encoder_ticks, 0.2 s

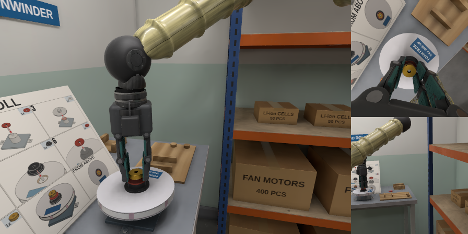R joints 120 25 54 116 -72 -61 -64, 627 -14 108, -1 0 -100, -63 -77 0, 30. Torso joints 599. Base. Camera 275 220 347, 67 -69 -28, -72 -70 0
3409,2337,2667,3363,1226,1359,1321,30,599,0,0,2048

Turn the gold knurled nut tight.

3434,2319,2635,3363,1248,1390,1619,19,600,0,0,2048
